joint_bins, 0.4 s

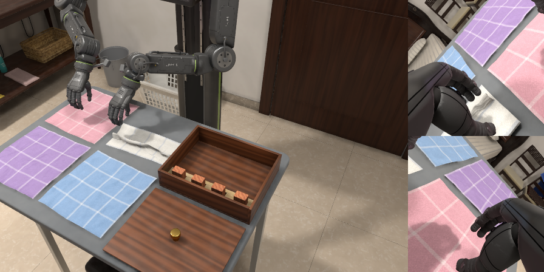R joints 35 42 -68 105 15 -60 61, 489 -139 66, 2 1 -100, 99 14 2, 41, tips 13 12 104, 18 66 106, 4 66 105, -10 66 102, -23 68 92. L joints 16 11 -41 98 -2 -71 34, 492 31 66, 2 0 -100, -99 17 -2, 41, tips 13 -13 105, 18 -66 105, 4 -66 106, -10 -67 102, -23 -68 92. Torso joints 872. Base. Camera 1212 767 848, -65 -37 -66, -49 87 0

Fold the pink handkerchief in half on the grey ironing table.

114 158 131 130 128 158 129 129 128 128 128 128 128 128 128 128 128 128 128 128 128 128 128 130 106 108 105 105 132 147 129 128 128 128 128 128 128 128 128 128 128 128 128 128 128 128 128 128 128 128
